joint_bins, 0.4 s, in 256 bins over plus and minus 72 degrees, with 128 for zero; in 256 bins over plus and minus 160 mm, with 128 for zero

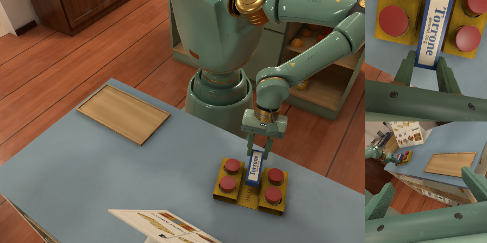R joints 10 65 41 142 -80 75 -13, 373 -223 1094, 41 85 -34, 78 -52 -36, 110. L joints 66 111 -71 126 94 -68 -103, 364 528 842, 25 17 -95, 56 -83 0, 34. Torso joints 208. Base. Camera 836 835 1568, -39 -55 -74, -78 62 -4

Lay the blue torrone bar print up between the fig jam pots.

128 128 128 128 128 128 128 255 125 124 121 126 116 137 130 51 128 128 128 128
